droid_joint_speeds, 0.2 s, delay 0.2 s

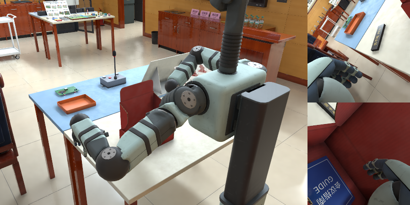R joints 96 4 62 111 66 41 8, 436 9 893, 1 1 -100, 99 14 1, 81, tips 12 -23 96, 18 101 97, 3 102 98, -11 102 94. L joints 139 110 41 115 52 9 -101, 411 420 948, 9 -2 -100, -96 25 -10, 60, tips 12 -3 105, 17 -75 106, 3 -75 105, -11 -76 102. Torso joints 797. Base. Camera -467 790 1629, 68 -58 -45, -64 -77 2

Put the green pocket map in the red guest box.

[0.04, 1.21, -0.29, 0.58, -1.29, 0.11, -2.13, 0.00, 0.000, 0.000, 0.000, 0.000, 0.000, 0.000, 0.000, 0.000, 0.000, 0.000, 0.000, 0.000, -0.01, 0.00, 0.00, 0.00, -0.01, 0.00, 0.00, 0.25, 0.000, 0.000, 0.000, 0.000, 0.000, 0.000, 0.000, 0.000, 0.000, 0.000, 0.000, 0.000, 0.001, 0.000, 0.000, 0.00]
